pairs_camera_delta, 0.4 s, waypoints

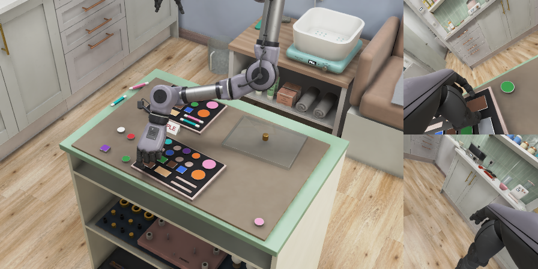R -144 -561 2370, 0 76 65, -97 -15 17, 96, tips 15 -12 123, 26 105 124, 5 106 125, -16 106 122, -40 102 103. L -174 88 1711, 0 76 65, 38 -60 70, 20, tips 16 -23 124, 23 -70 126, 5 -44 64, -12 -42 57, -28 -39 52. Base. Camera 1222, 0 -76 -65

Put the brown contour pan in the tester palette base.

R: position x=+0 y=+0 z=+0 | L: position x=-14 y=-23 z=-10 rotation rx=+0.0 ry=+1.5 rz=+1.3 grip=+3 thumb thumb_x=-1 thumb_y=+2 thumb_z=+0 index index_x=+0 index_y=-2 index_z=+0 middle middle_x=+0 middle_y=+0 middle_z=+6 ring ring_x=+0 ring_y=+1 ring_z=+5 little little_x=+0 little_y=+2 little_z=+5 | base forward=+0 left=+0 turn_left=+0.0
